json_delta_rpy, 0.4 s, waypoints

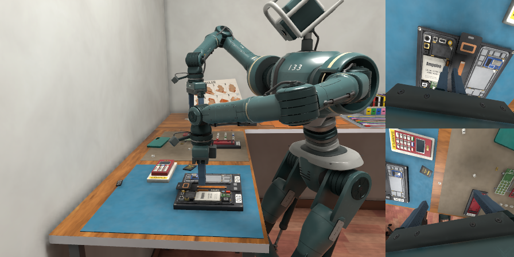R 362 -262 211, 1 0 -100, 0 -100 0, 110. L 469 89 55, 1 -1 -100, -43 -91 0, 10. Base. Camera 756 898 429, -30 -92 -23, -95 32 -4

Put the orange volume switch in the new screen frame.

{"right": {"position": {"x": 0.1, "y": -0.2, "z": -0.1}}, "left": {"position": {"x": 1.2, "y": 7.8, "z": -7.7}, "rotation": {"roll": 0.2, "pitch": 0.2, "yaw": 0.0}}, "base": {"forward": 0.0, "left": 0.1, "turn_left": 0.0}}
